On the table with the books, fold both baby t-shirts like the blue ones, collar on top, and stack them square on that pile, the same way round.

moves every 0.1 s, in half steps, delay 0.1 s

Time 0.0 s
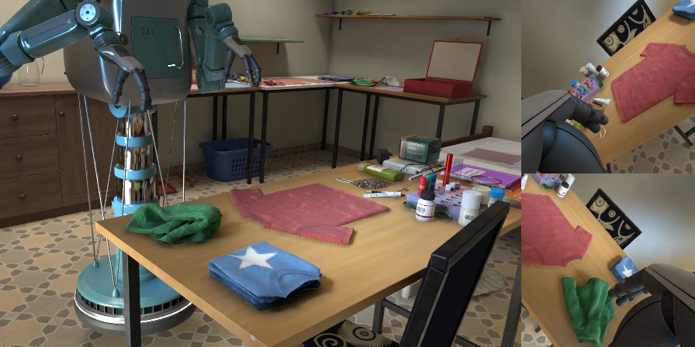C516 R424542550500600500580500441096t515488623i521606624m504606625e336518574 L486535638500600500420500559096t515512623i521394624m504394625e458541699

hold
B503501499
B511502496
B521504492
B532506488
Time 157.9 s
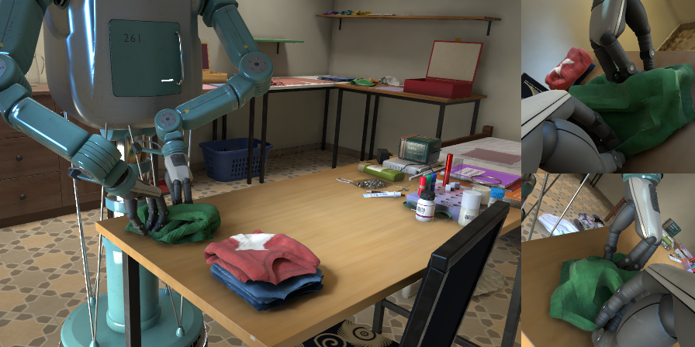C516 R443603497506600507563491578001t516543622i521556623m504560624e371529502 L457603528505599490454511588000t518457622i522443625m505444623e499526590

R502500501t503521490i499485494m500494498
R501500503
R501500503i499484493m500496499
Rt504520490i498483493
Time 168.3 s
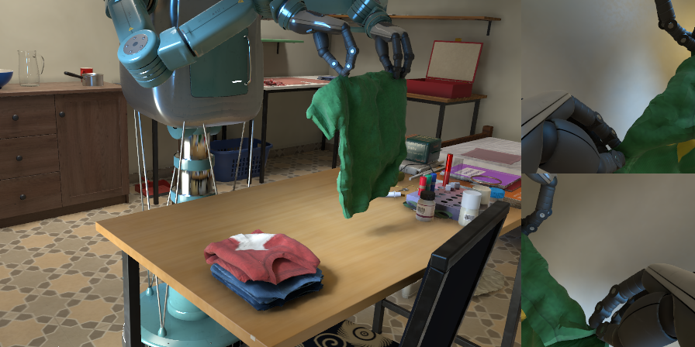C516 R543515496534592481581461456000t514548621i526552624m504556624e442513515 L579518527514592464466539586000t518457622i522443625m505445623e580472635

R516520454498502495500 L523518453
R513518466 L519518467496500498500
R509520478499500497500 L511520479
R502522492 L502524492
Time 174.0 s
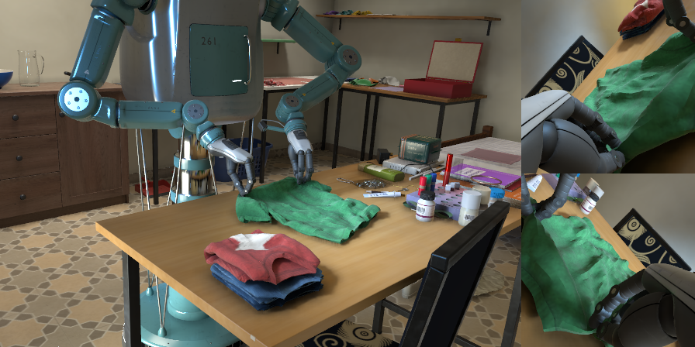C516 R492595548513599492587485453000t514549621i526551624m504556624e392544553 L531595578505599485464516592000t518456622i522443625m504446623e567520654

R488506514 L487506513
R491504509 L493504510502500501500
hold
hold
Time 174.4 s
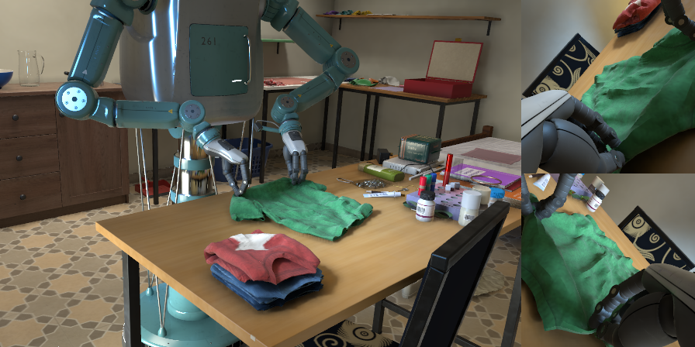C516 R489596551512599493587486452000t514549621i526551624m504556624e390543555 L529596580505599487464514592000t518456622i522443625m504446623e567521655

hold
hold
R499506502 L499506502
R496512503501500503500 L498512504502500501500
R495518506 L499518506504500502500
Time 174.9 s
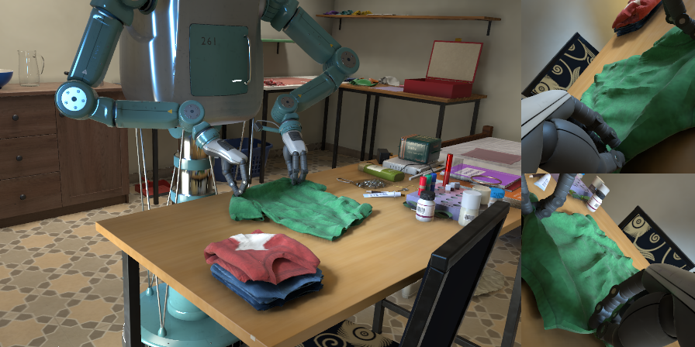C516 R489597551512599493587486452000t514549621i526551624m504556624e390544555 L529597581505599487464514592000t518456622i522443625m504446623e566522655

R495522506503500504500 L500522509504500502500
R495520506 L500520509504500502500e500502496
R494516504501502503500 L499516506
R496508503
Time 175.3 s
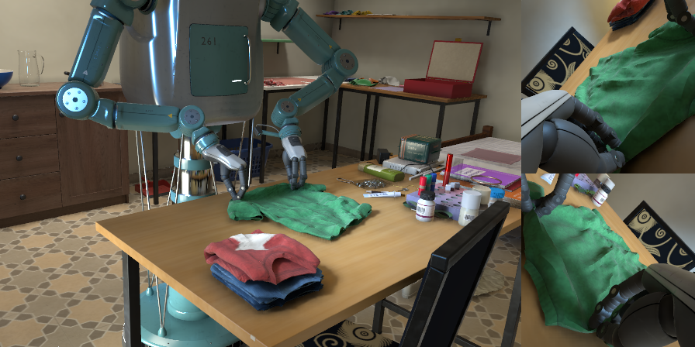C516 R488601552510599495587489452000t514549621i526551624m504556624e390544556 L529601582504599490464511593000t518456622i522443625m504446623e566522655

hold
hold
hold
R499500502 L499500502i497520491
R497500501t504513494i494490496m501494498 Lt500483493i498516494m500503499
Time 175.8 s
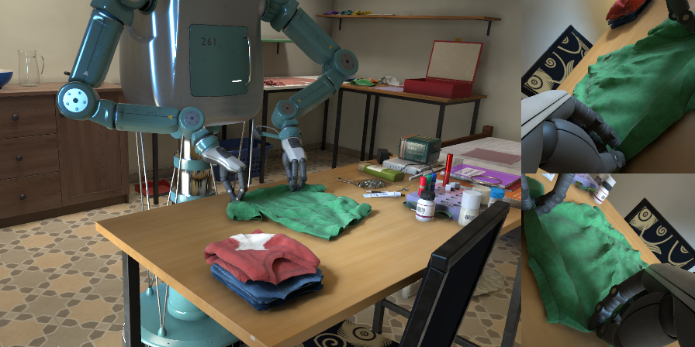C516 R488602552509599495587489452000t514549621i526551624m504556624e390544556 L529602582504599490464511593000t518456622i522443625m504446623e566522655

R496500503t502498500i495498499m501499500 L498500504502500501500t499498499i499505498m500498501
R496500503t501486503i497507501m500503501 L498500504t498509502i499498500m500494502
R496498503501498503500t502487503i499506501m500502501 L498500504t498510502
R496498503t502483502i499511501m500507500 L498498504t498515502i499493500m500491501
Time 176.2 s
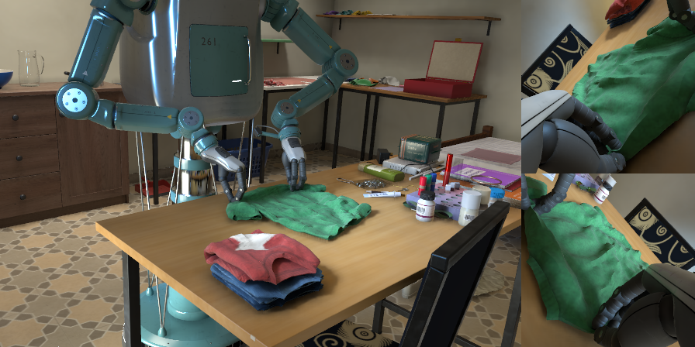C516 R487602553509600495587490452004t515539623i522556625m504558625e390544556 L528602583503600491464510593006t516462624i521441625m504442625e566522655

R497498501t501494501i499504501m500502500 L497498505502500501500t499507501i500497500m500497500
R495498502502500501500t500493500i499507500m500507500 L497498505t500507500i500493500m500494500
R495498502t500499500i499503500m500503500 L498498504502500501500t500501500i500498500m500498500
R496498503501500503500t500493500i500508500m500508500 L500498504t500506500i500493500m500493500
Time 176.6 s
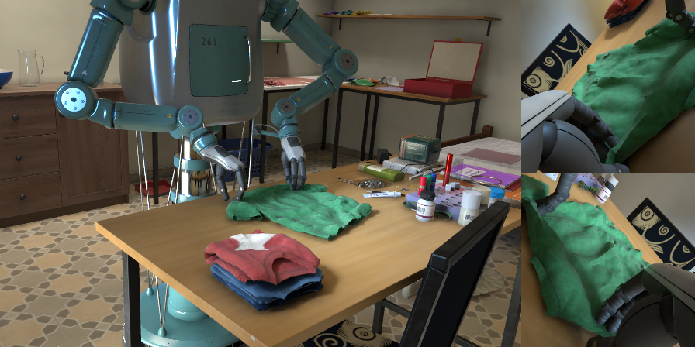C516 R486601553508600496587491452020t515530624i521564625m504564625e389544556 L528601584503600492464509593021t515471624i521435625m504435625e566522655

R497498501t500498500i500502500m500502500 L500498504502500501500t500502500i500498500m500498500
R497496501t500493500i500506500m500506500 L501498503t500506500i500494500m500494500
R498496499501500503500t500498500i500502500m500502500 L502494501502502501500t500502500i500498500m500498500
R499488497503498504500t500494500i500506500m500506500 L503486499504504500500t500505500i500495500m500495500
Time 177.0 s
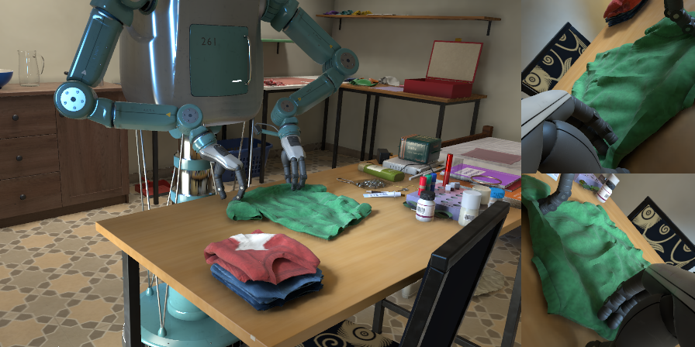C516 R485601554506600496587493452031t515524624i521570625m504570625e389544556 L528600585502600493464508593031t515476624i521430625m504430625e567521656

R503478495503494504500t500498500i500502500m500502500 L505478498506508501500t500502500i500498500m500498500
R501470494503488504500t500495500i500504500m500504500e503488463 L510470498505510503500t500504500i500496500m500496500
R502464492503484504500t500497500e504484455 L514464498504514502500
R501464485502484505500 L521464497504516502500
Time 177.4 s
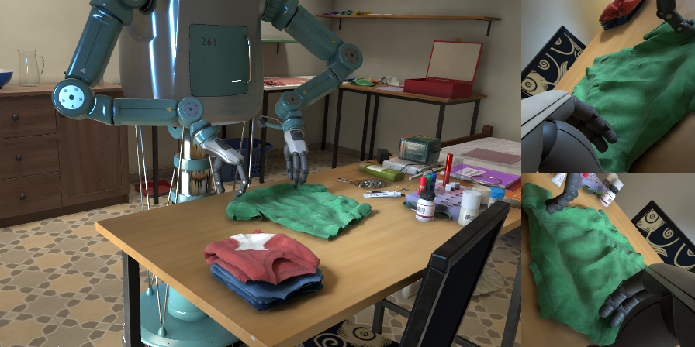C516 R486595552504600498591496459039t515520624i521574625m504574625e390541549 L530594585501600496471504596038t515479624i521426625m504426625e571516656

R502466479501482503500 L527466496504518502500
R504464469501478503500 L534464495502522501500
R505464462501476503500 L541464494503524499500
R504464457501476503500 L547464495503524499500e526436506
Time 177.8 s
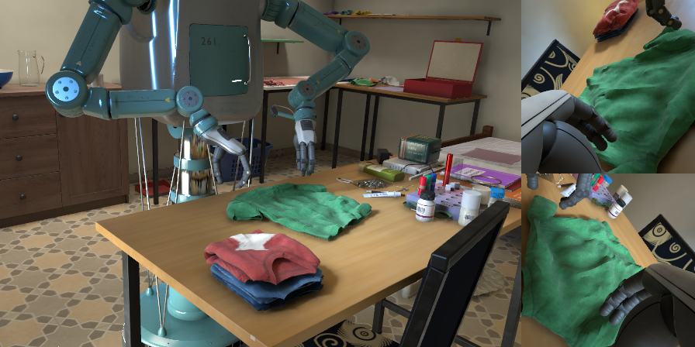C516 R486587546502600499596498473040t515520624i521574625m504575625e391536538 L537587584500600498486502599040t515480624i521425625m504425625e576505659

R504466455501476503500 L548464493502524501500
R504468457502478501500 L546468494502522501500
R503472463502482501500 L538474495502520501500
R503480472500486500500 L529480496502514501500
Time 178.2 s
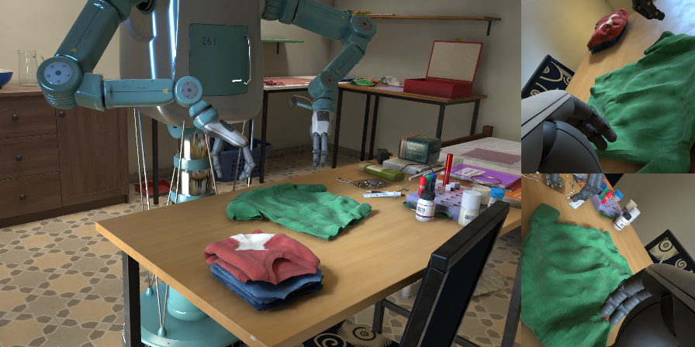C516 R487580538501600500599500489040t515519624i521574625m504575625e391528527 L546580583500600499502501600040t515480624i521425625m504425625e580493660

R503488481500490500500 L520486496500510500500
R501494489 L512494499
hold
hold
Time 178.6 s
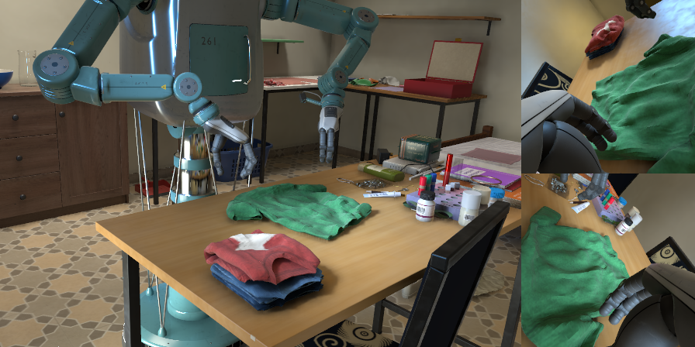C516 R487579535501600500600499493040t515519624i521574625m504575625e391526524 L549579582500600499507501600040t515480624i521425625m504425625e581490660

hold
R508500497499498502500t500501500i500499500m500499500 L503500495500504500500t500501500
R520500492499496502500t500502500i500497500m500497500 L508500488500508500500t500502500i500499500m500499500
R535498484500492500500t500505500i500498500m500499500 L518498478500512500500
R545496478500490500500t500502500m500498500 L526498470500518500500t501503500i500498500m500498500
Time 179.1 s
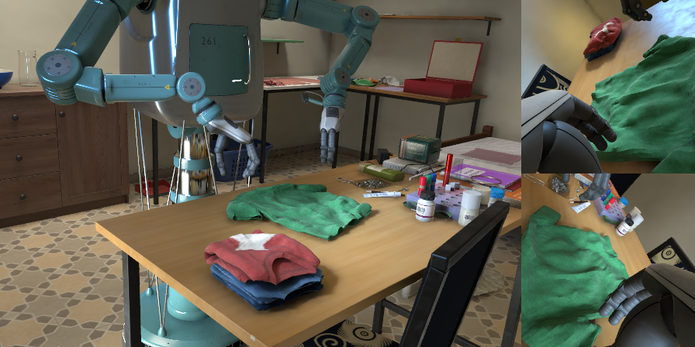C516 R491578533500600500600500496036t515521624i521572625m504573625e396527523 L551578580500600499512501599042t515482624i521425625m504425625e581488657

R556494472500488500500t500503500i500498500 L532494462500522500500i500498500m500498500
R563494469500486500500t501509498i500493499m500496499 L535494462497524501500t500502500i500498500m500498500
R559494471501486498500t500504500i500496500m500496500 L532494462497522501500t500502500i500498500m500498500
R550496476501488498500t500505499i500497499m500498499 L531494464496518500500i500498500
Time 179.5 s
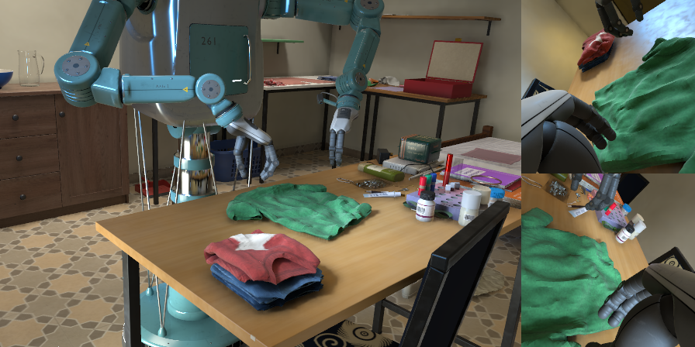C516 R503577527500600500600500506025t516528623i521567625m504569625e408526520 L557578572499600498528502596046t515484624i521423625m504422625e581478643

R544496479500490500500t501511497i500493498m500496499 L528494467498518499500t500502500i500498500m500498500e487464437
R541496480498492499500t499500501i500498501m500497501 L524496474500518500500i500498500e490482457
R541496480498492499500t500503499i500498500m500499500 L522498478502518501500e493498470
R536496482500492500500t499494502i500503501m500500501 L521498479502516501500t500501500m500499500e495506479
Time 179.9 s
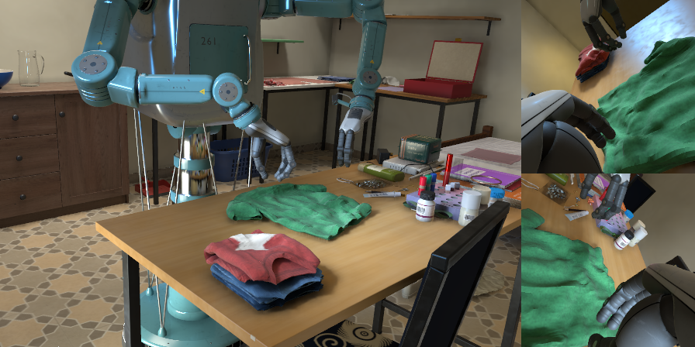C516 R511577524500600500599500512018t516532623i521564625m504566625e415526518 L562576567499600497539504592050t515485624i521421625m504421625e580474635

R528496485500494500500t500499500i500499500m500499500 L516498481500512500500t500501500
R518498491500496500500t500506499i500495499m500497499 L510498489
R508500497t500499500i500501500m501500500
Rt500505499i500498499m500498499
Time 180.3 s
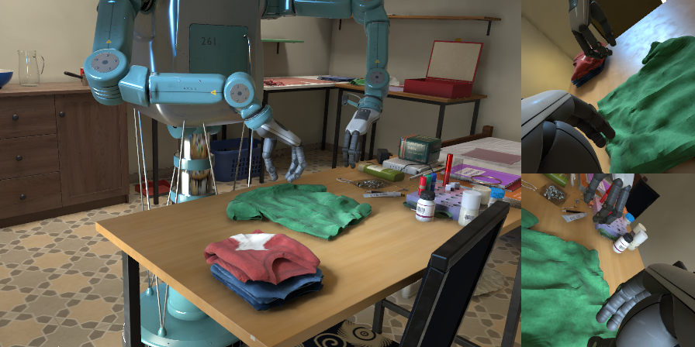C516 R516576521500600500599500516015t516534623i521562624m504565624e422524517 L565576564498600497545503589051t515486624i521420625m504420625e579475632

Rt500496501i500502501m500500501
Rt500501500i500499500
R498500499t500505499i500497500m500499500
Rt500497501i500501500m500499500
Ri500502501e499504493 L501498498e503500499
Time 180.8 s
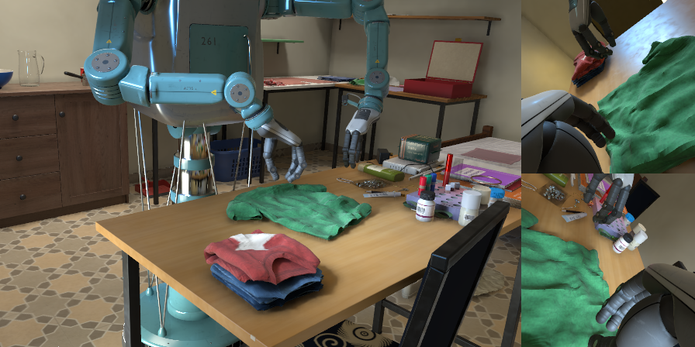C516 R516576521500600500599500516013t515535623i521561625m504564625e422524517 L565576564498600497545503589051t515486624i521420625m504420625e579475632

R500498500e499512488 Le504500500
Re499518488 L500498500e505500503
Re500522487 Le506502505
Re501526485 Le507506508
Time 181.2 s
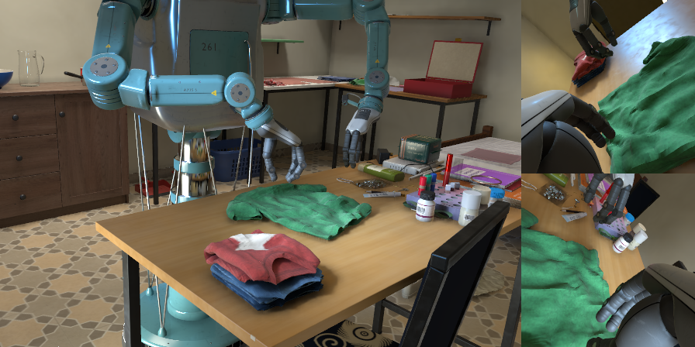C516 R516576521500600500599500516020t515530624i521564626m504564625e421528515 L565576564498600497545503589051t515486624i521420625m504420625e580475633

Re501530485 Le510510512
Re502530483 Le509512513
Re503530481 Le508514515
Re504530482 Le508516515
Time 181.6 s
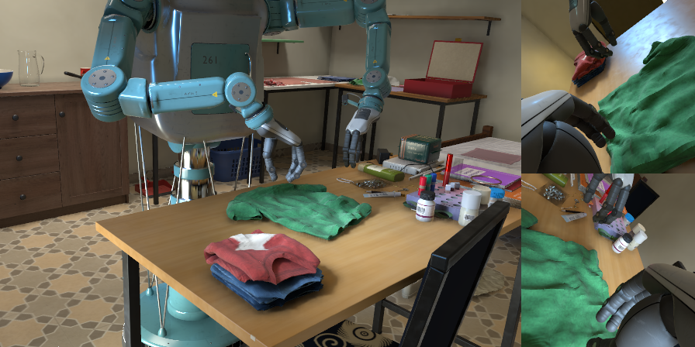C516 R516576521500600500599500516020t515530624i521564626m504564625e422534512 L565576564499600497545503589051t515486624i521420625m504420625e582478635

Re504530482 L500500500e508516515
R500500500e505528485 Le507516513
Re504524487 Le505514512
Re505520489 L500500500e504512509
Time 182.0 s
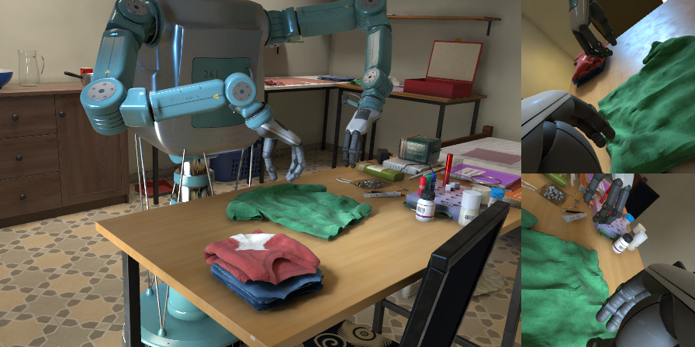C516 R516576521500600500599500516020t515530624i521564626m504564625e423540508 L565576564499600497545503589051t515486624i521420625m504420625e583481638

R500502500e504516491 Le504512506
Re504512493 L500502500
hold
hold
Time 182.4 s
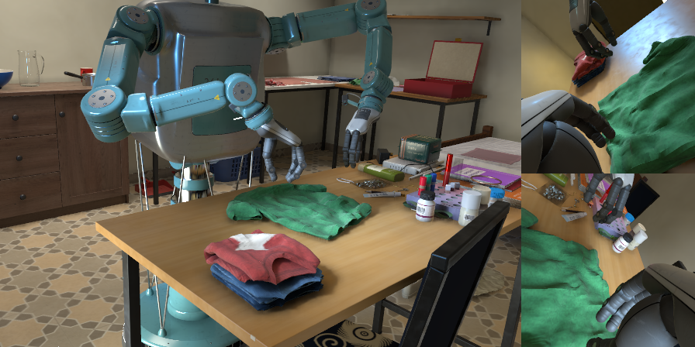C516 R516576521500600500599500516020t515530624i521564626m504564625e423543507 L565576564498600497545503589051t515486624i521420625m504420625e584482639

hold
hold
R511506496500498500500 L504506493500504500500
R523512489500496500500 L508512488499508502500
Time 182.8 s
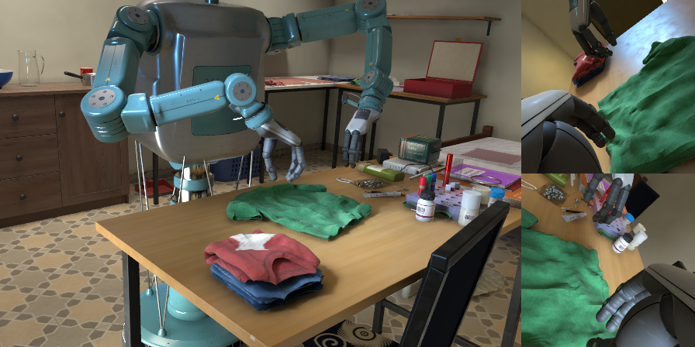C516 R516576521500600500599500516020t515530624i521564626m504564625e423543507 L565576564499600497545503589051t515486624i521420625m504420625e584482639

R538518481500494500500 L512520481499512502500
R551524474500492500500 L518528473497514501500e509562491
R561530468500492500500 L521534466497518501500
R566534466498492499500 L526538466497518501500
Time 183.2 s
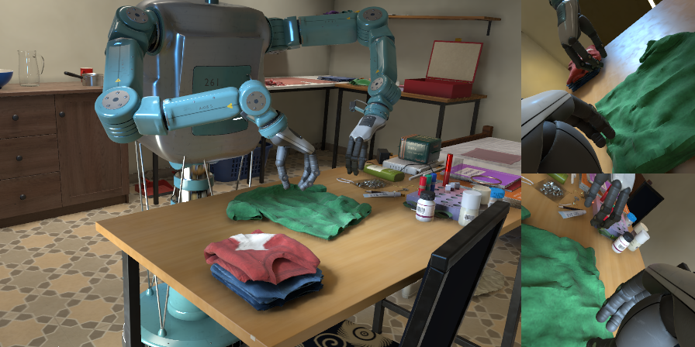C516 R527581515500600500598500521020t515530624i521564626m504564625e433543508 L569582558497600496555505584051t515486624i521420625m504420625e585494637

R565536468498490499500 L521538466497518501500
R560538470498492499500 L518536469497516501500
R547538477500494500500 L515534474497512501500
R535536484500496500500 L512530481497508501500
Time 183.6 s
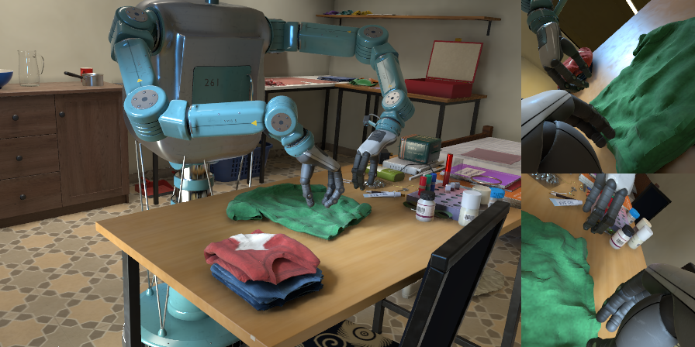C516 R539589509499600500596500527020t515530624i521564626m504564625e447542512 L573589551495600495564507577051t515486624i521420625m504420625e584506630

R521534490 L505526489
R511534496 L501524494500502500500
R504532500 L499520497
R503526499 L501514498
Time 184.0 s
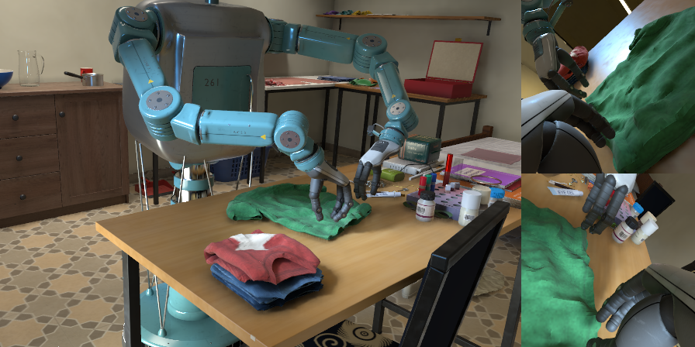C516 R542595508500600500596500528020t515530624i521564626m504564625e451542514 L573594550495600495566507575051t515486624i521420625m504420625e583510628

R502514501 L501506498
hold
hold
hold
R501504498 L500506500
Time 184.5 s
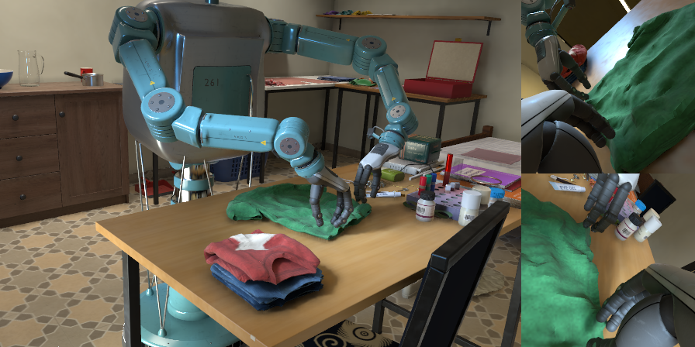C516 R543598508500600500596500528020t515530624i521564626m504564625e452543516 L574595550495600495566507575051t515486624i521420625m504420625e583511627

R501508498 L500512500
R500512500 L500518500
R500516500 L500524500
R500518500 L500526500
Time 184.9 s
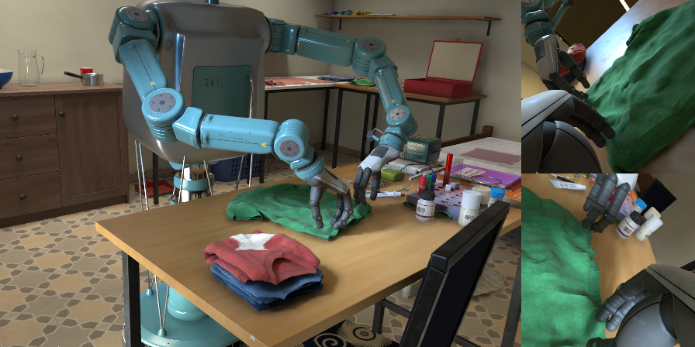C516 R543599508500600500596500528020t515530624i521564626m504564625e452544516 L574597550495600495566507575051t515486624i521420625m504420625e582513626

R500518500 L500526500
R500514500 L500520500
R500510500 L500516500
hold
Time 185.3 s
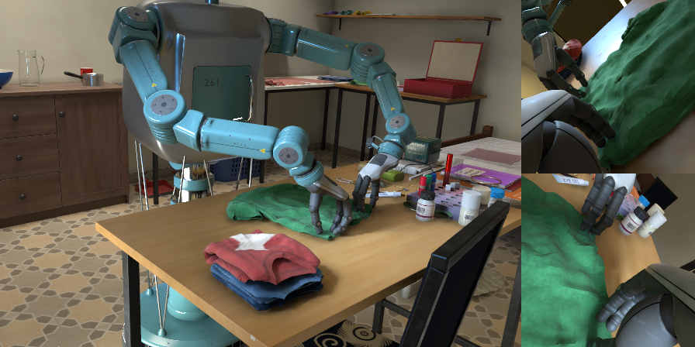C516 R543603508500600500596500528020t515530624i521564626m504564625e453545517 L574603550495600495566507575051t515486624i521420625m504420625e581517625

Rm500501500
R500504500
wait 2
Rm500501501 Lt500498500i500501500m500501500
Lt500493500i500504500m500502500
Lt500486498i500509499m500505499
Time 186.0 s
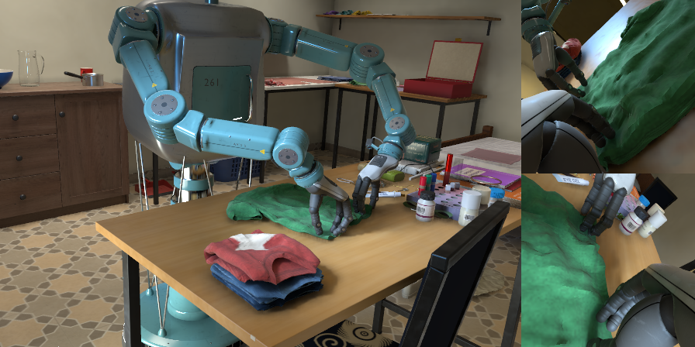C516 R543603508500600500596500528020t515529624i521564626m504564625e453545517 L574603549495600495566507575051t515487624i521421625m504420625e581517625

Lt501476496i500514498m500508498
Lt502476495i500514497m500509498
Ri500500499 Lt500508502i500495501m500499501
Lt499516503
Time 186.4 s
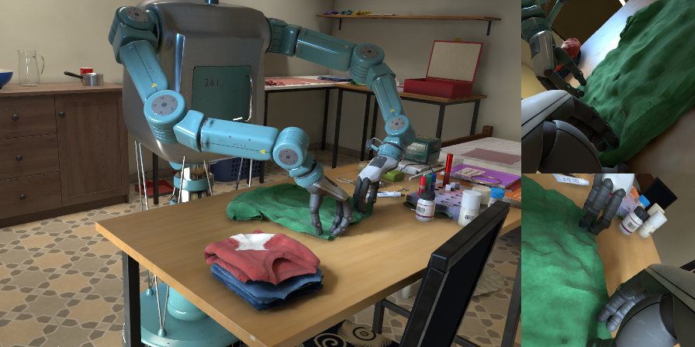C516 R543603508500600500596500528020t515529624i521564626m504564625e453545517 L573603550495600495566507575020t516466621i521434623m504428624e581517625

hold
Lt499508501i500499500m500501500
Ri500500501 Lt499505501m500502500
Lt499500501i500501500m500501500
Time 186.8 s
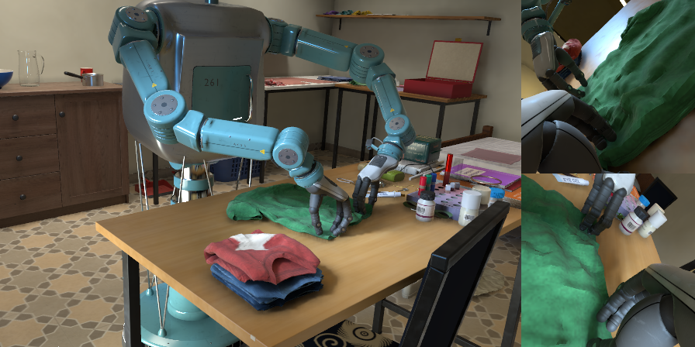C516 R543603508500600500596500528020t515529624i521564625m504564625e453545517 L573603549495600495566507575037t516478624i521426625m504426625e581517625

Lt500495500i500502500m500501500
Lt500490498i500505499m500502499
Rt499500500m499502501 L501506503t500486497i500508499m500504499
Lt501485496i500509498m500505499
Ri500501500 Lt501488497i500508498m500505499
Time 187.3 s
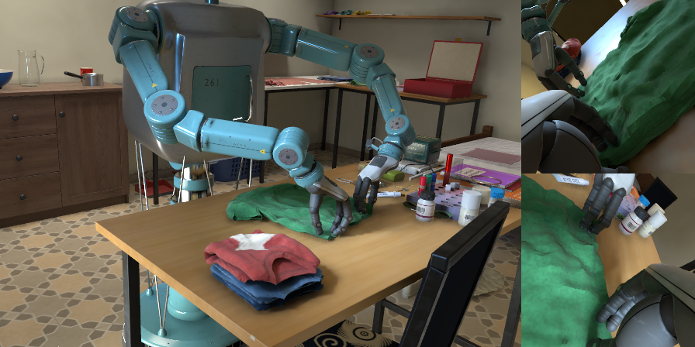C516 R543603508500600500596500528020t515529624i521564625m504564625e453545517 L574603550495600495566507575026t516470623i521431624m504428624e581517625

Lt499511502i500497501m500501501
Rm500502500 Lt499512503i500496502
R500504500t500499500 Lt499508503m500498501
Lt500496500i500502500m500501500
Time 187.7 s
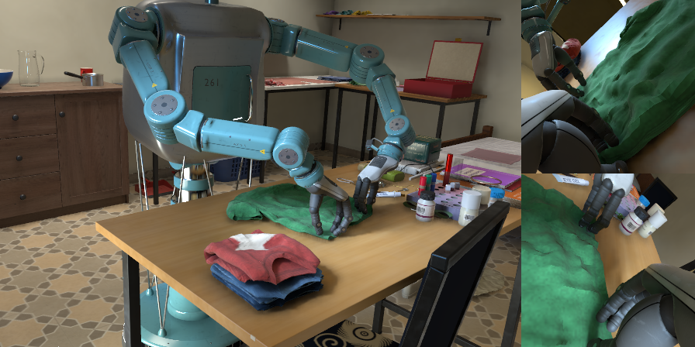C516 R543603508500600500596500528020t515529624i521564625m503565625e453545517 L573603550495600494566507575023t515470623i521432625m504431625e581517625

Rm501501501 Lt501490498i500506498m500503499
Lt500505501i500500501m500502500
Ri500501500 Lt499506502i500500501m500502501
Rt501500500 Lt499504502i500498501m500499501
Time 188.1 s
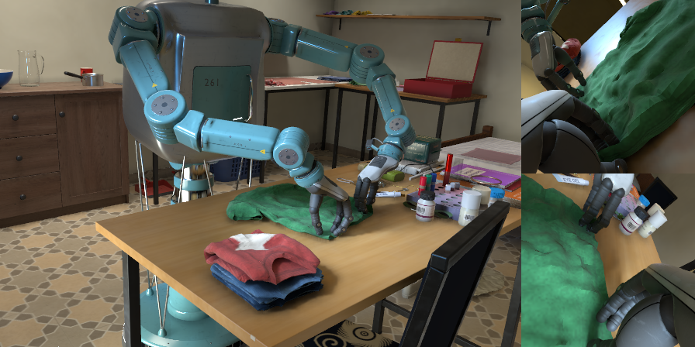C516 R543603508500600500596500528021t515529624i521564625m504565625e453545517 L574603550495600495566507575018t516466623i521435625m504432625e581517625

Lt500495499i500503499m500502499
Lt499504501i500501500m500502500
Lt499502501i500502500m500503500
Lt500501500i499500500m500499500
